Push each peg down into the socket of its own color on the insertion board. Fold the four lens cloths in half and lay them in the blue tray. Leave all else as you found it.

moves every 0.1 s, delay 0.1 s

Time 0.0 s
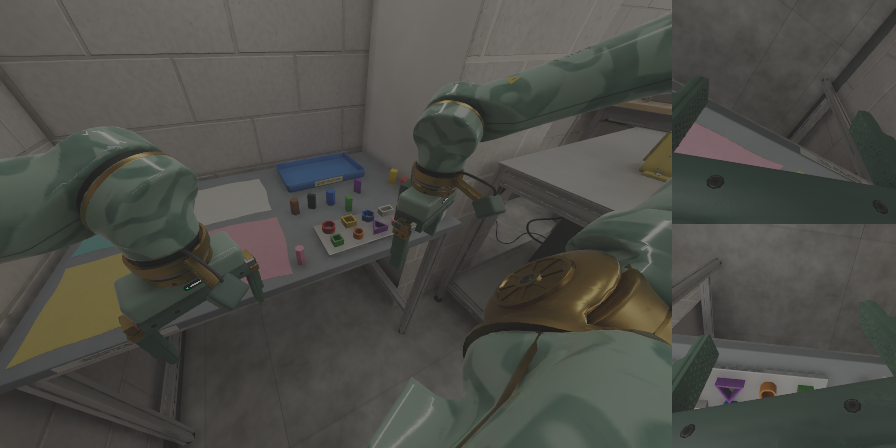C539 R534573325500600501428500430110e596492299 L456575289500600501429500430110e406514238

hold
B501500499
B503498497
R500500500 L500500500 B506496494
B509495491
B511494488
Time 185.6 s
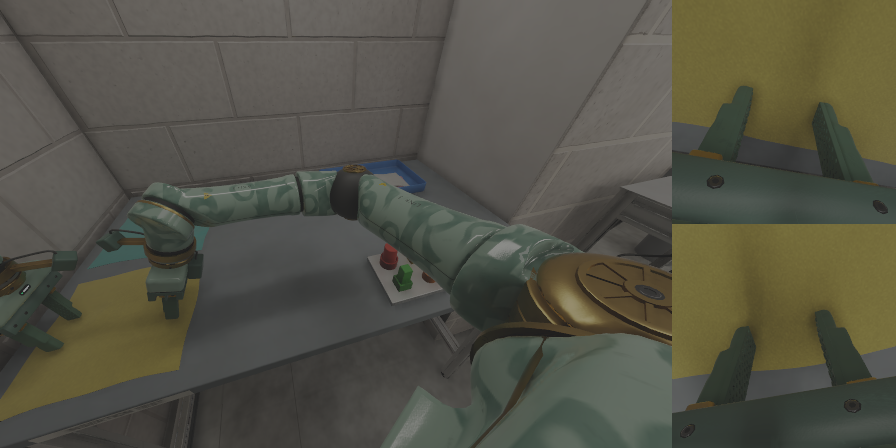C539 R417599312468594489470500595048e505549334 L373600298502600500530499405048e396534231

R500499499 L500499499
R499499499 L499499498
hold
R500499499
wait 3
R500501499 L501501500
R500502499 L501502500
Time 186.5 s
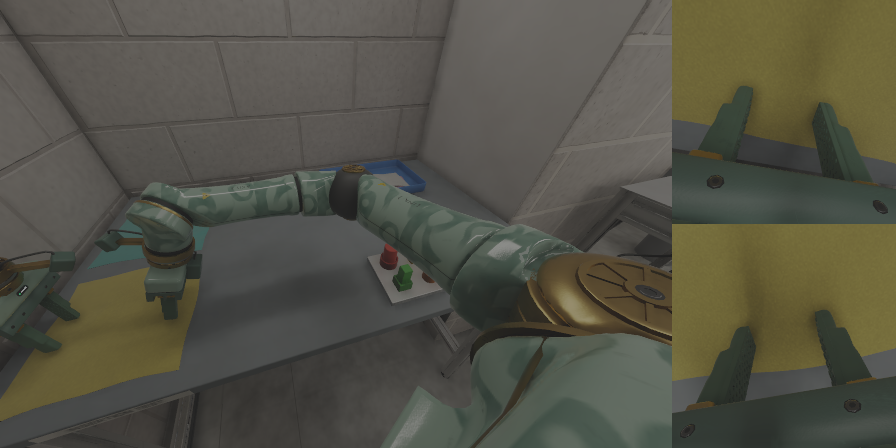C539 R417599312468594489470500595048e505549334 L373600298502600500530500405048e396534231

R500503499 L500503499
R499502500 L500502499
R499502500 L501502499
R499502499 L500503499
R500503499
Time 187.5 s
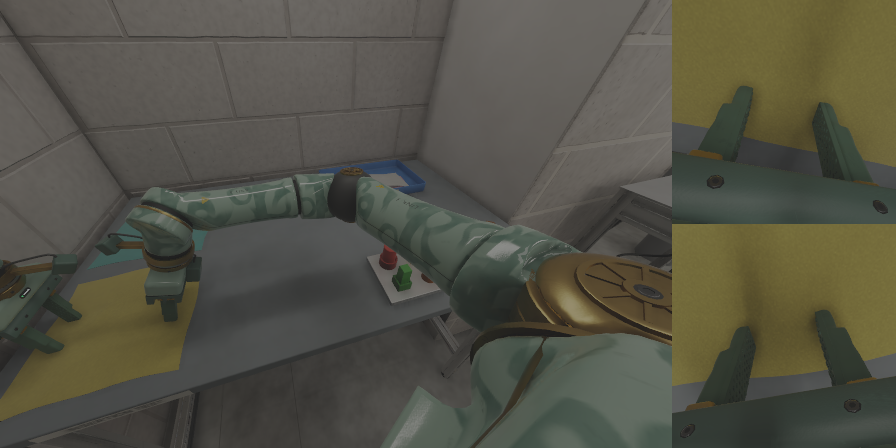C539 R416600312467594490470500595048e504550333 L372601298501600501530501405048e395534230

hold
L501503499499500499497
hold
R500502499 L501503499500500499497
R499502500500500500497
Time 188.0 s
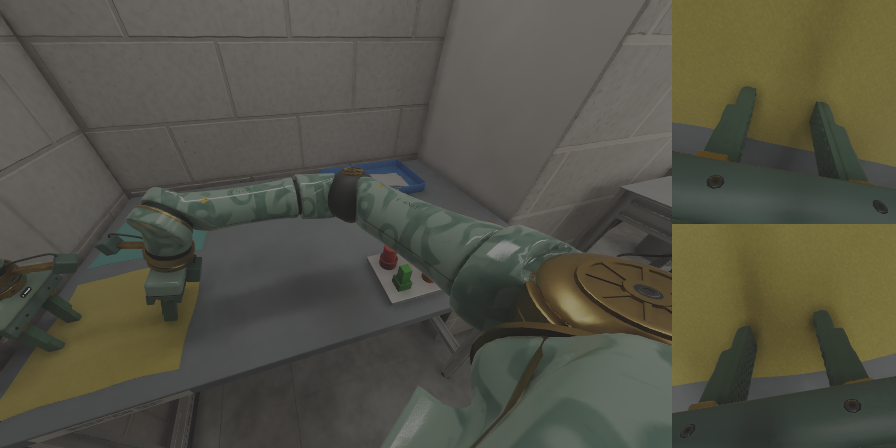C539 R416600311467594490470500595045e504550334 L373601298501600501530501405041e395534230

L500503499499500500497
R500503500500500500497 L500503499
L500503499499500500497
R500503500500500500497
L501503499500499499497
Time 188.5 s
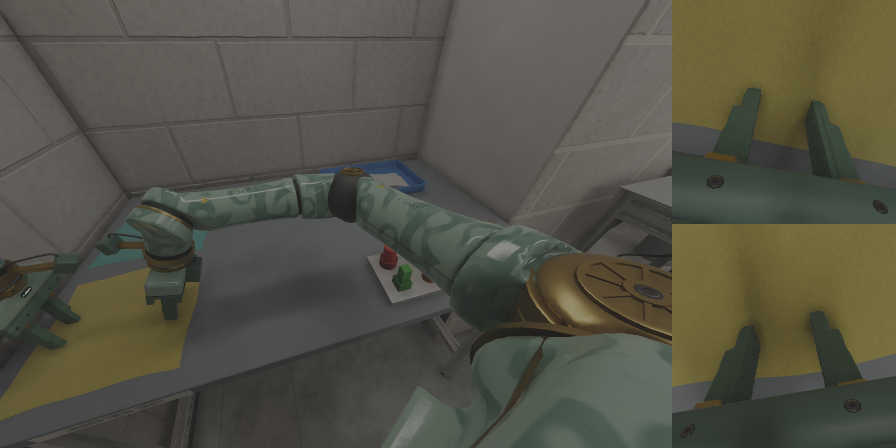C539 R416600311467594490470500595038e504550334 L372601298501600501530500405036e395534231

R500503500500500500497
L501503499499500499497
R500503500500500500497 L501503499
L501503499499500500497
R500503500500500500497
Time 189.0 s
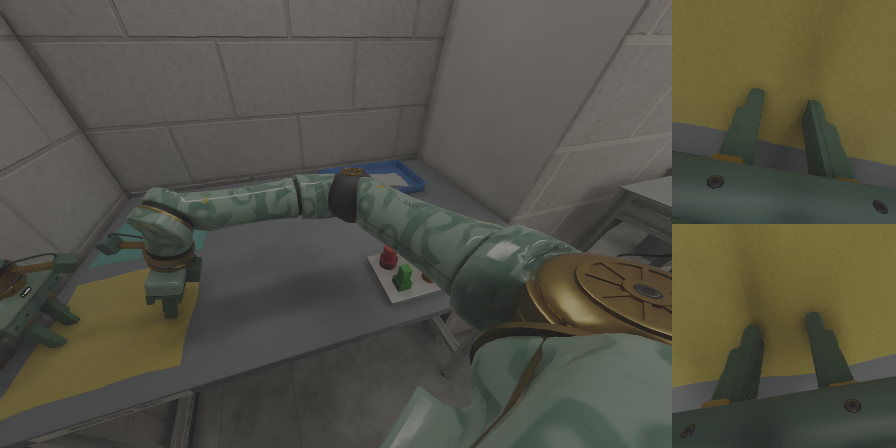C539 R416600311467594490470500595034e504550334 L372601298501600501530500405029e395534231

L501503499500500499497
R500503500500500499497
L501504499499500499497
R500503500500500500497
L501503499499500500497
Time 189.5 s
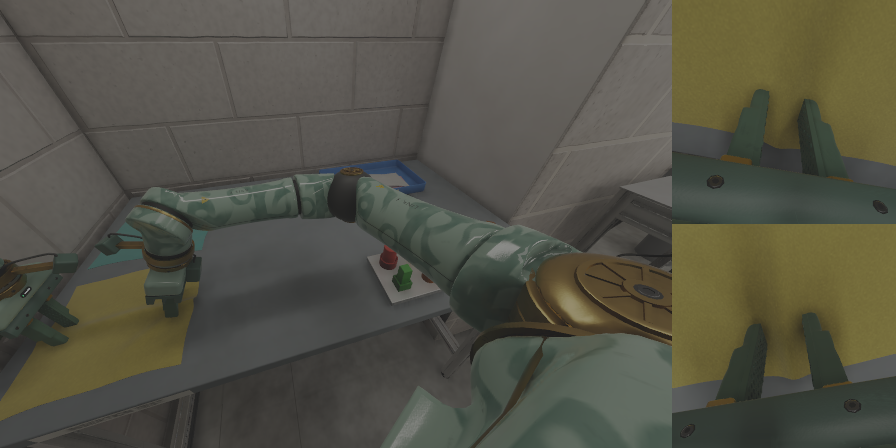C539 R416600311467594490470500595027e504550334 L372601298501600501530500405024e395534231

R500503500500500500497
L501503498500500499497
R500503500500500499497
L501503499499500499497
R500503500500500500497 L500503499499500500500
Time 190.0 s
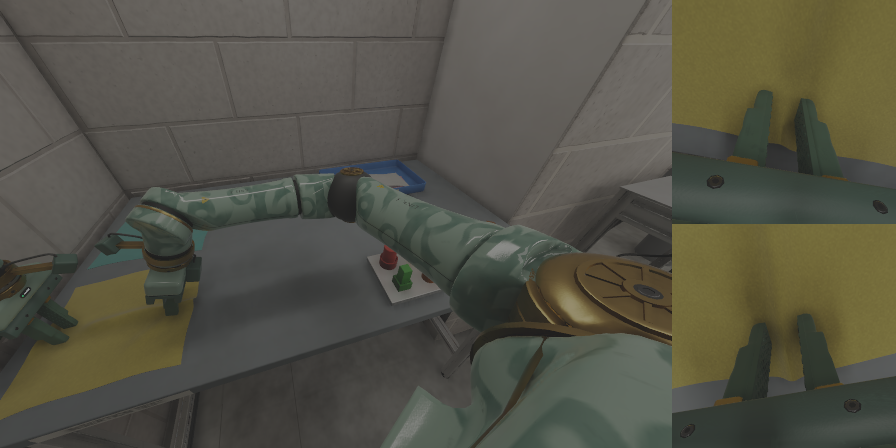C539 R416600312467594490470500595022e504550334 L373601298501600501530501405017e395534230

L500504499499500500497
R500503500500500500497
L501503499500500499497
R500503500500500499497
L501503499499500500497
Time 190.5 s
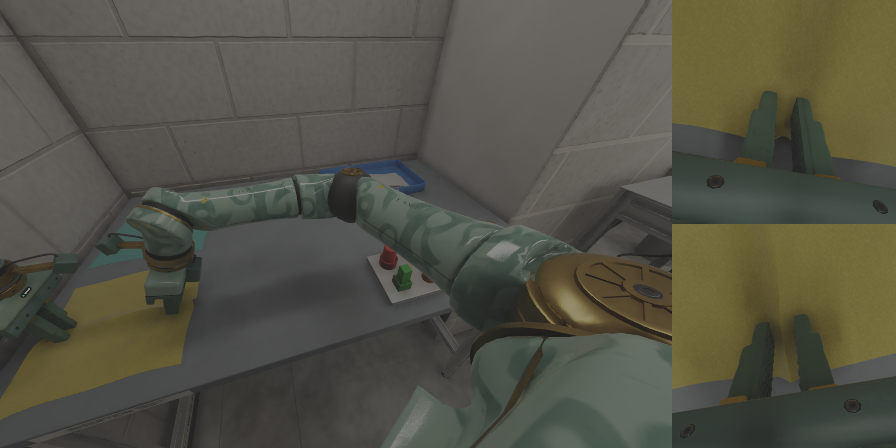C539 R416600312467594490470500595015e504550334 L373601298501600501530501405013e395534230

R500503499500500500497 L501503499499500500500
L500503499500500499497
R500503500500500500497 L500503499500500499500
L500503499500500500497
R500503500499500500497
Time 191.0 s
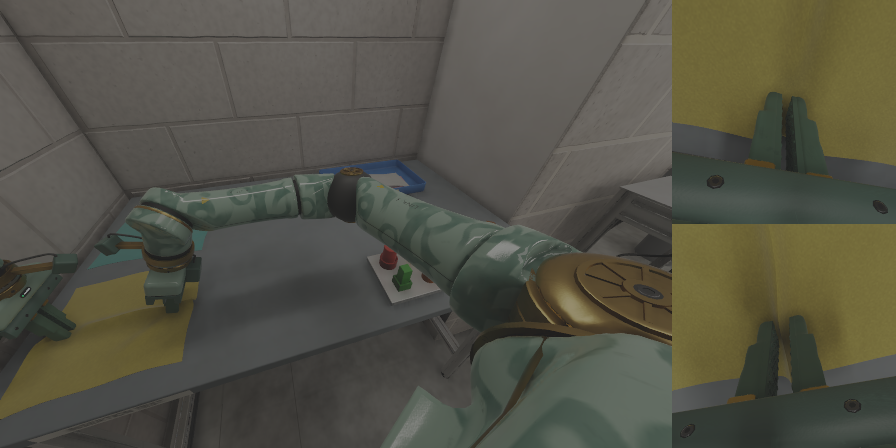C539 R415600311467594490470499595011e504550334 L372601298501600501530501405000e395534230

hold
R500504500500500499497
L501504499
hold
R501503500500500500500 L501503499499500499500
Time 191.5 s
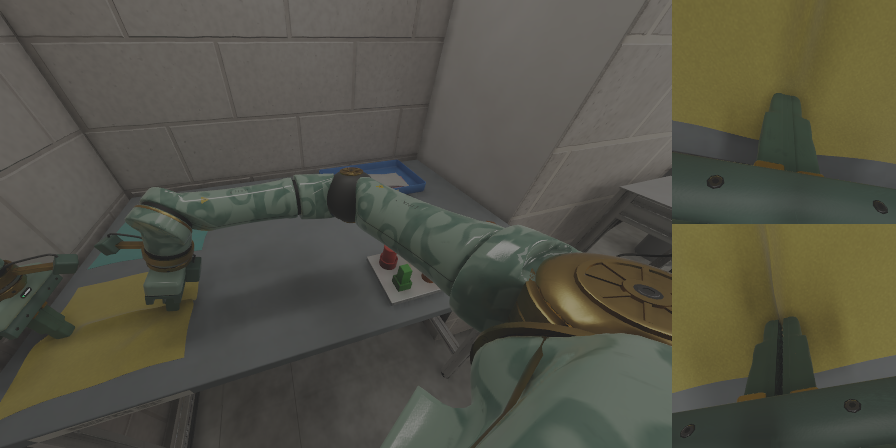C539 R415600311467594490470500595002e504550333 L372601298501600501530501405000e395534230

hold
hold
R500504500
hold
hold
R500503500
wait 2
L501498500
L501494500501500500500
L501494500501500500500
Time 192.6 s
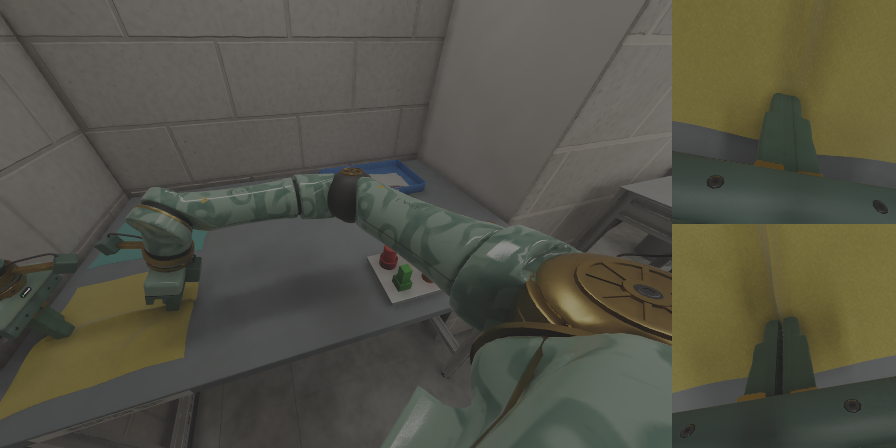C539 R416600311467594490470500595002e504550333 L373600298501600501530500405000e395534230

hold
L500499500
hold
L500499500500500500540
L500500500500500500540
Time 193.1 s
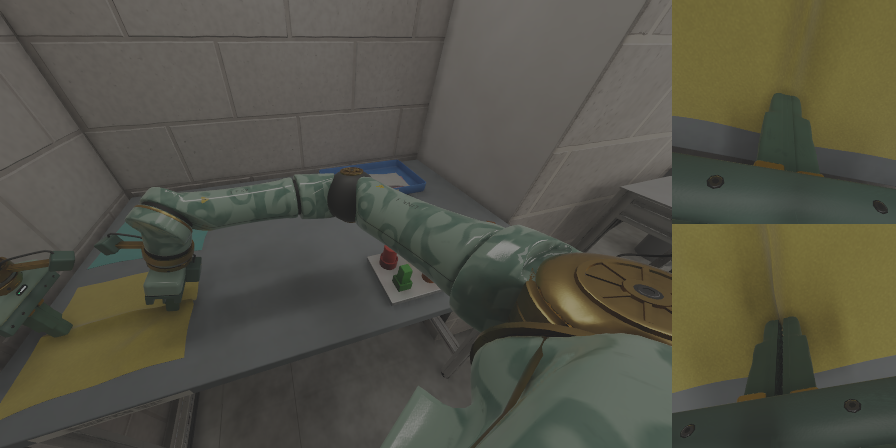C539 R416600311467594490470500595002e504550333 L373599298501600501530501405000e395533230

L500500500500500500540
L500500499500500500519
hold
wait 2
L500501500
L500503500
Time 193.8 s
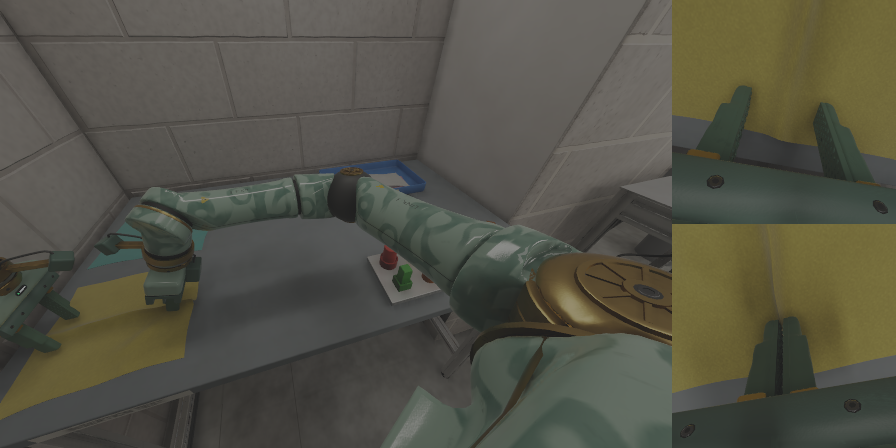C539 R416600311467594490470500595002e504550333 L373599298501600501530501405050e395533230

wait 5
L500500500
hold
hold
L500501500
L500503500
L500504500
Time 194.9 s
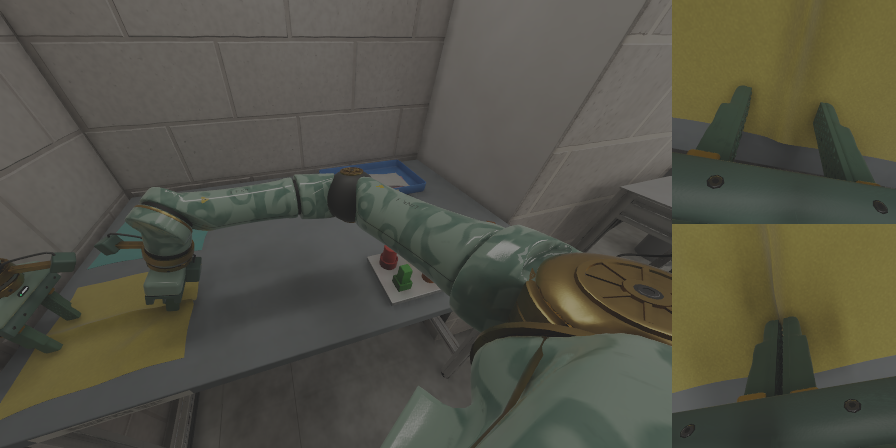C539 R416600311467594490470500595002e504550333 L373600298501600501530501405050e395534230

L500504500
L500504500
L500505500
hold
hold
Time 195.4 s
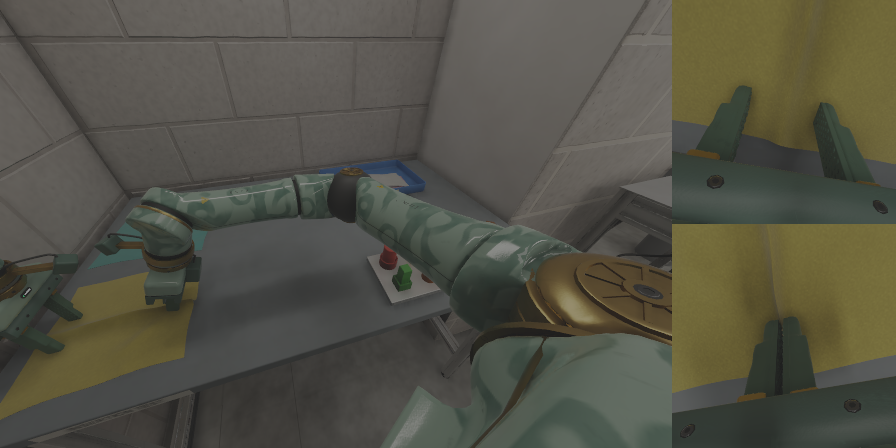C539 R415600311467594490470500595002e504550333 L373601298501600501530501405050e395534230

L500504500
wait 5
L500504500500500500497
hold
L500504500500500500497
hold
L500504500500500499497
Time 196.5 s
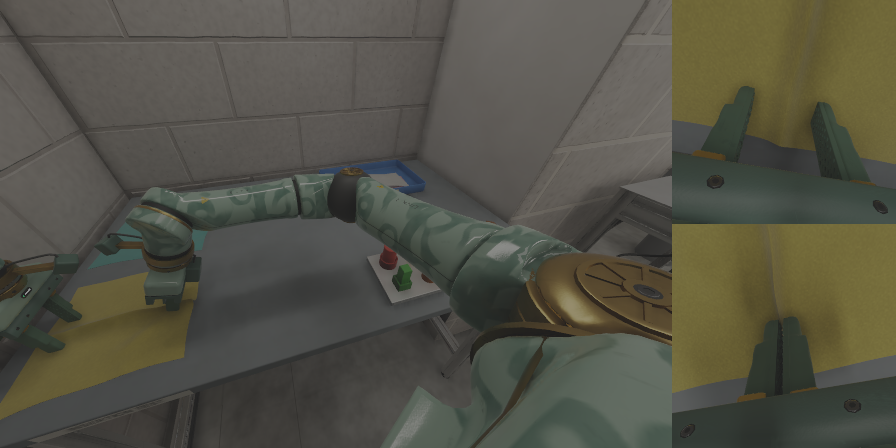C539 R415600311467594490470500595002e504550334 L373601298501600501530501405046e395534230

hold
L501504500500500500497
hold
L501504500500500500497
hold
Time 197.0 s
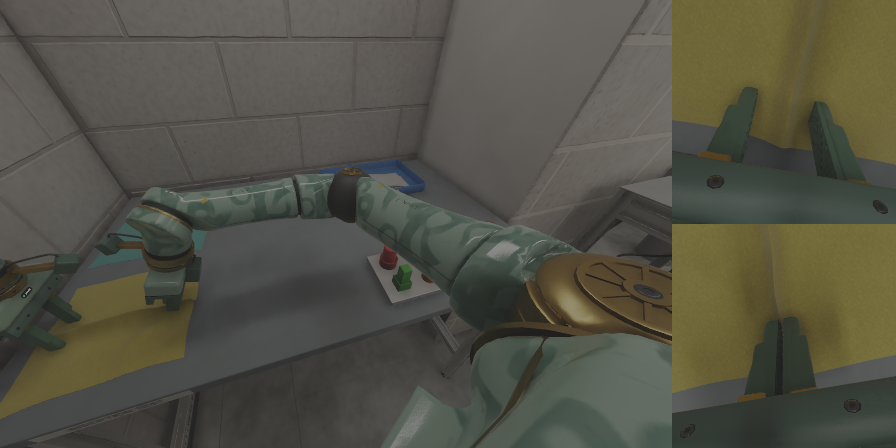C539 R415600311467594490470500595002e504550334 L373601298501600501530501405041e395534230

L500504500500500499497
hold
L500504500500500500497
hold
L501505500500501499497
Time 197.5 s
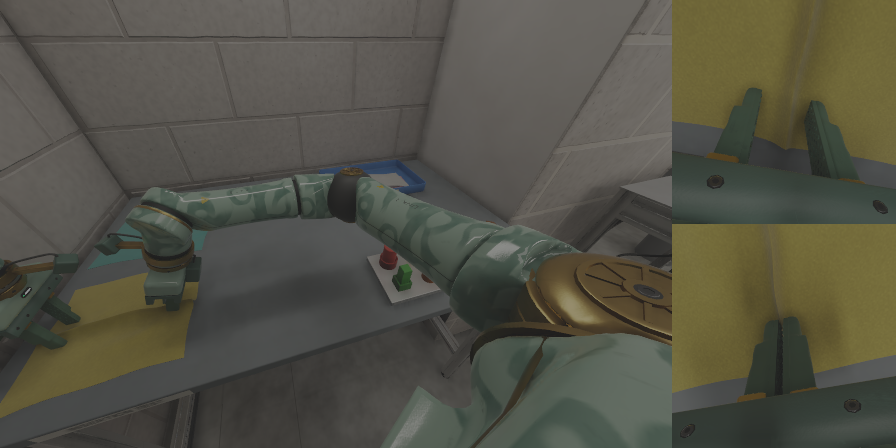C539 R415600311467594490470500595002e504550334 L373601298501600501531501405035e395534230

hold
L500504500500500500497
hold
L501504500500500500497
hold
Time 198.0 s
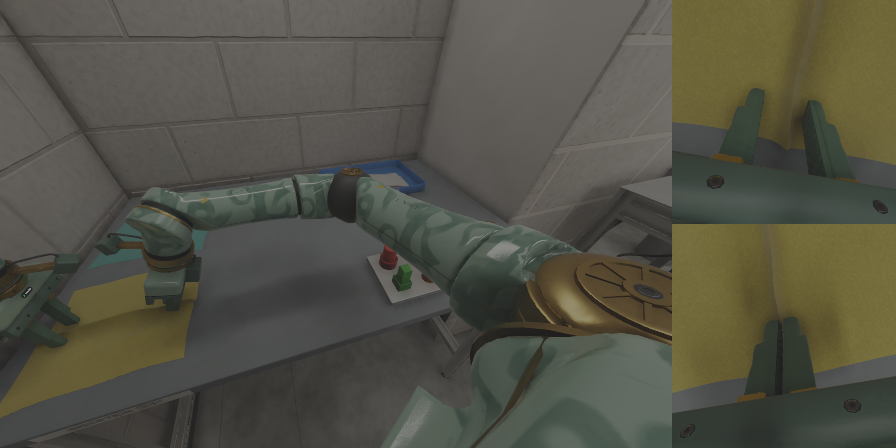C539 R415600311467594490470500595002e504550334 L373601298501600501531501405031e395534230

L500505500500500499497
hold
L500504500500500500497
hold
L501504500500501499497
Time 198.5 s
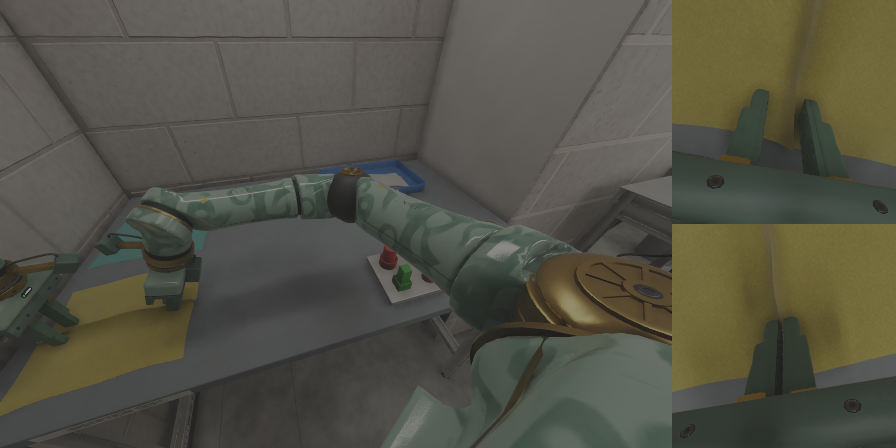C539 R415600311467594490470500595002e504550334 L373601298501600501531501405025e395534230

hold
L501505500500500500497
L501505500500500500500
L500504500500500499497
hold
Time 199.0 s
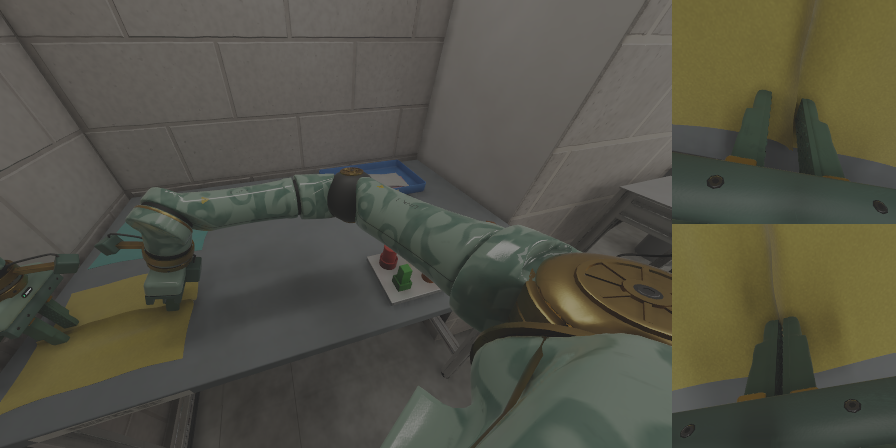C539 R415600312467594490470500595002e504550334 L373601298501600501530501405019e395534230

L501504500500500500497
hold
L501504499500500500497
hold
L500504500500500499497
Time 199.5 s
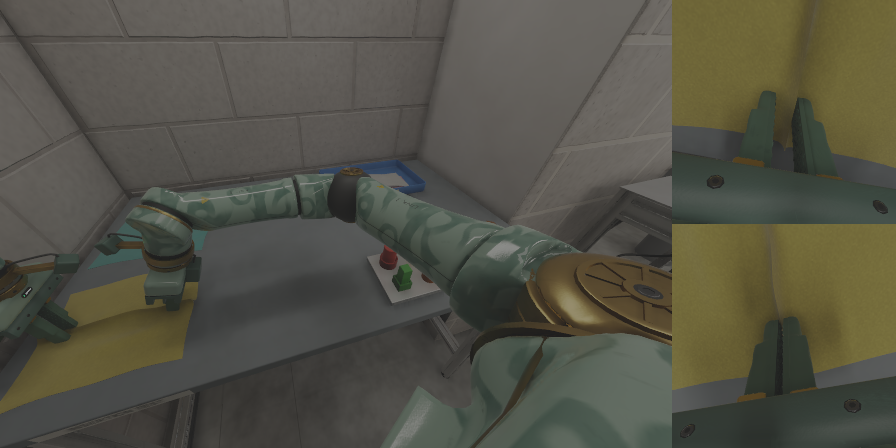C539 R415600311467594490470500595002e504550334 L373601298501600501531501405014e395534230

hold
L500505500500501500497
L500504500500501500500
L500504500500500499497
hold
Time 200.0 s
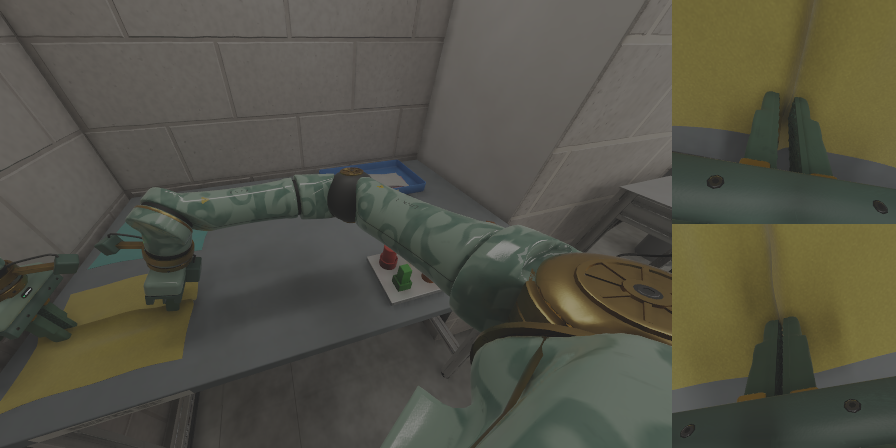C539 R415600311467594490470500595002e504550334 L373601298501600501530501405005e395534230

hold
L500505500
hold
L500504500
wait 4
R500503500500500500497 L500505500500500500497
hold
hold
hold
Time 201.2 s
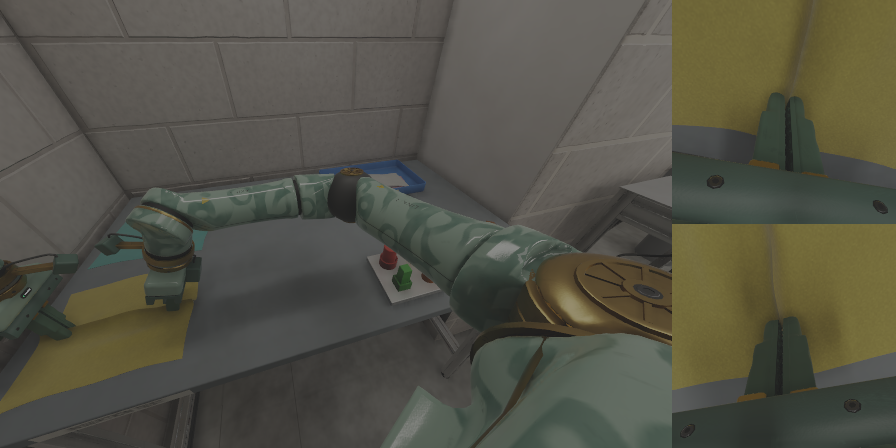C539 R415600312467594490470499595002e504550334 L373601298501600501530501405002e395534230

L500505501500501500497
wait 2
R500497500 L500499501
R500491500 L500492501
R500482500 L500483500
R501475500 L501475499
R501472500 L501472499
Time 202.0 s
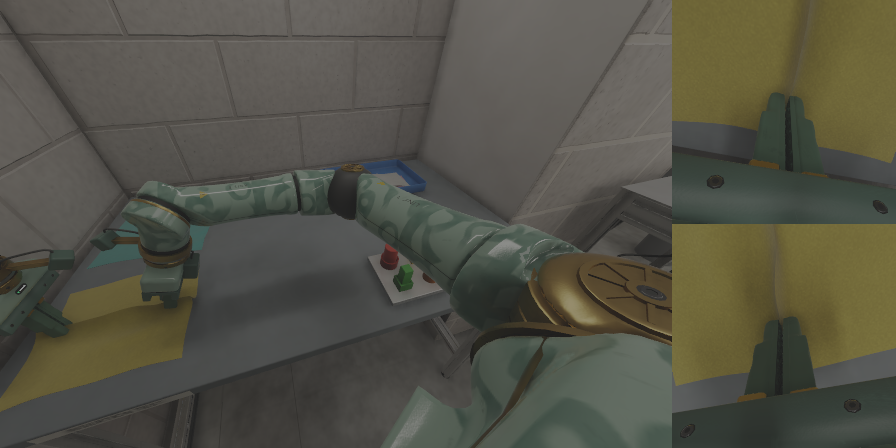C539 R416597311467594490470500595002e504548333 L373597298501600501530501405002e395532229

R501472500 L501472500
R501471500500500499500 L501472500499500499500
R501471499 L501471500
R500471500 L501471500
R500472501 L501472500
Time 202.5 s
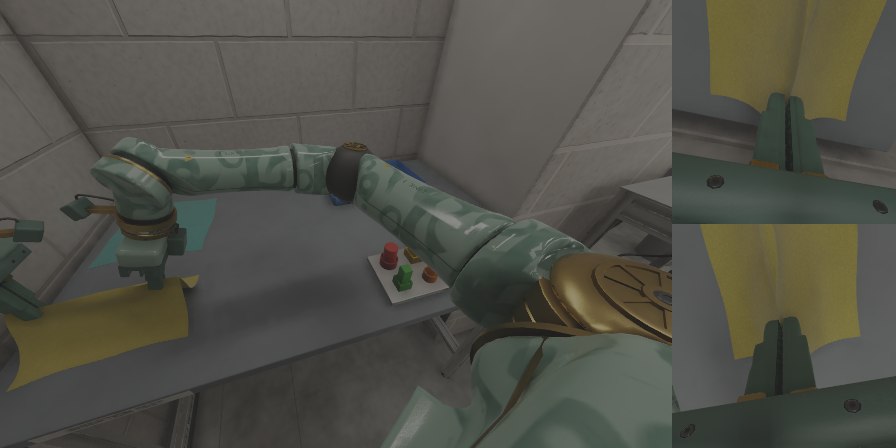C539 R416582311468594490470500595002e504539334 L373583298502600501530500405002e397524230

R500474503500499500500 L502475501501499501500
R501478505501497501500 L503479502501497502500
R501482508502496502500 L505482504502496502500
R501485511504495503500 L507485505503495502500
R502489514505494503500 L508489506505494503500
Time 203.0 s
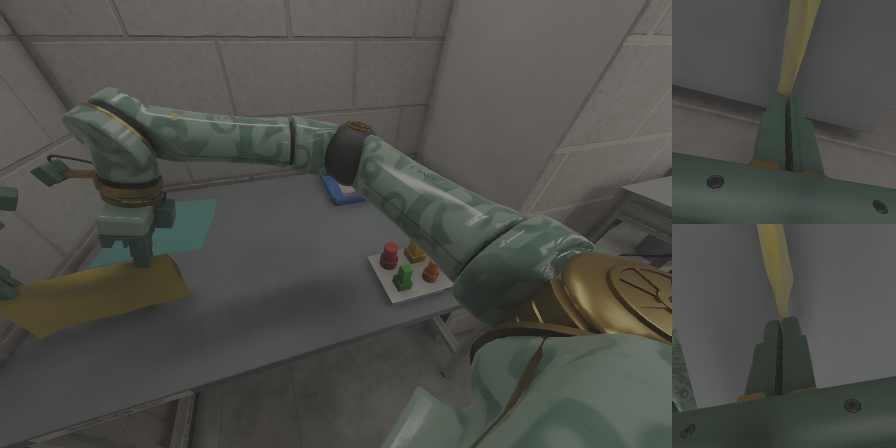C539 R416568314466594490466497594002e505530334 L375569300499600503534503406002e399517229

R502493516505493504500 L509492507505493504500
R502494518505492504500 L510494508506492504500
R503495519506492504500 L510496509506492504500
R503495519506492505500 L510496508506492504500
R502495518506491505500 L510495507506491504500
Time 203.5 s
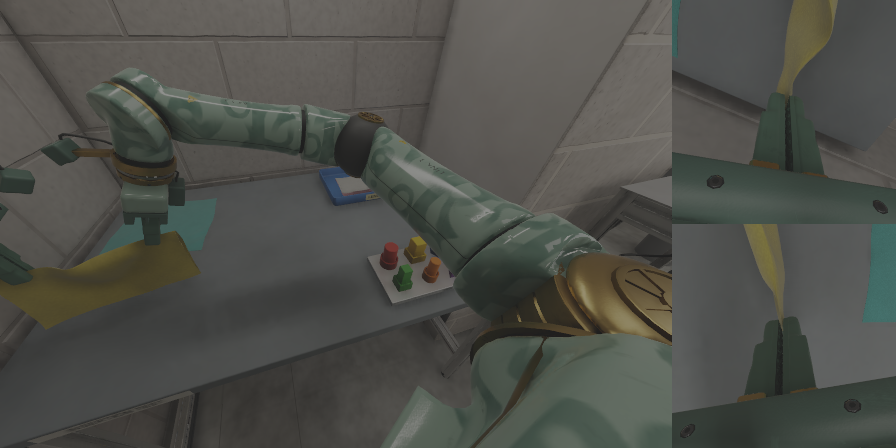C539 R417565324461592495454485587002e510529336 L380566304491599512546515412002e397514226

R502496518506491504500 L511495508506491504500
R502496519506492504500 L510495508506492504500
R503495519506492504500 L510495508506492504500
R503495518506491505500 L510495508506492504500
R502495518506491505500 L511495508506492505500
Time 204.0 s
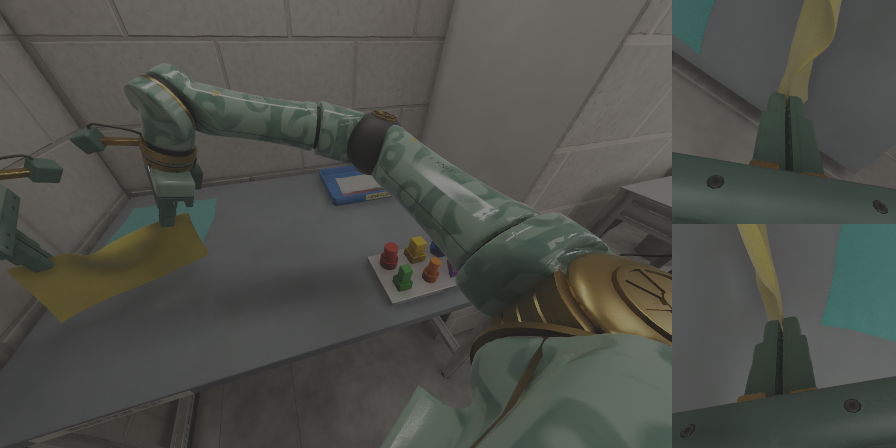C539 R418563334454589498442472577002e515529339 L385564308482596521558528423002e397512225

R502495519506492504500 L510495508506491505500
R502495519506492504500 L510495508506491504500
R502495518506492505500 L510495507506492504500
R503495518506492505500 L510495507506492505500
R503495518505492504500 L510495507506492505500
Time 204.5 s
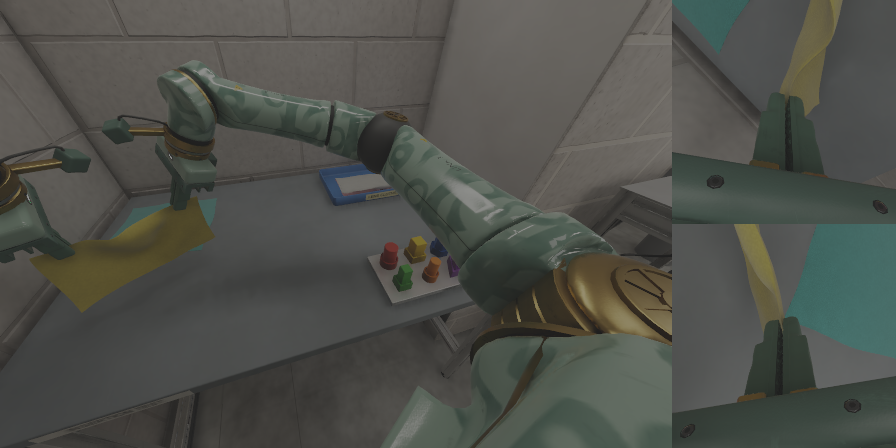C539 R419561343448586499434461565002e518530340 L389562312471592527565539435002e399510226

R502495516505492504500 L509495506505493504500
R501496513505494503500 L507496505504494503500
R501497510504496503500 L506497504503495502500
R501497507502497502500 L504498502503496502500
R501498503501498501500 L503498501
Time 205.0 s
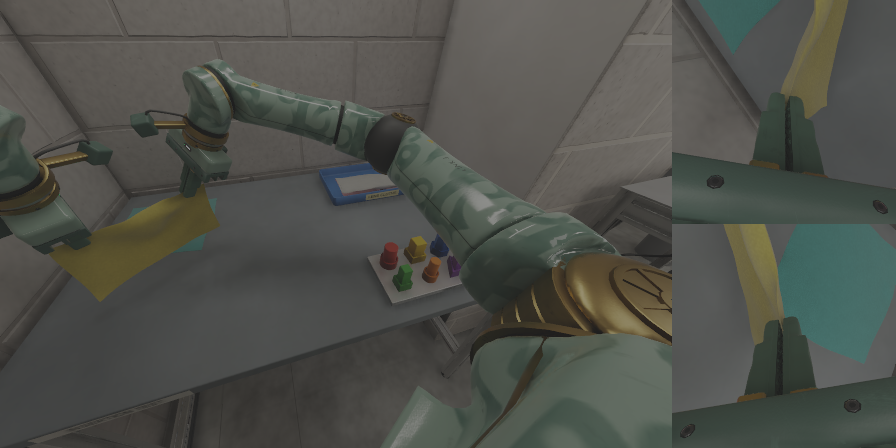C539 R420559351443582500430451552002e521531341 L394559316461587530570549448002e402508228

L501499500
hold
hold
hold
hold
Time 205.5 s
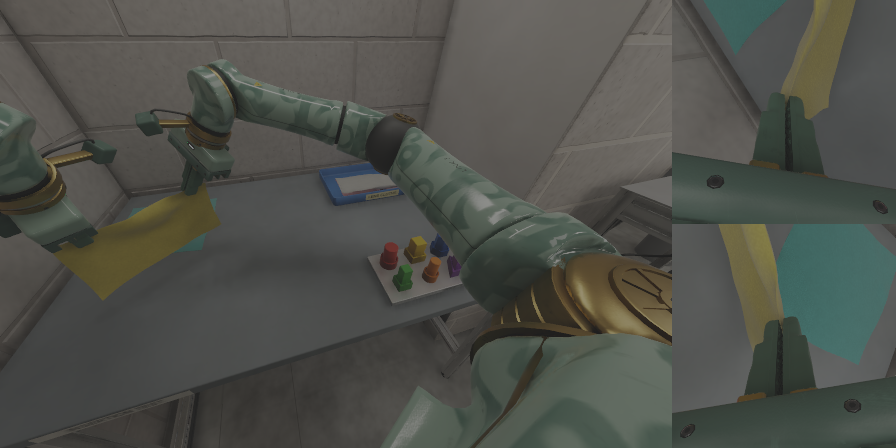C539 R420558352442582500430450551002e521531341 L394559316461587531570550449002e402508228

hold
hold
hold
hold
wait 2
B501499497
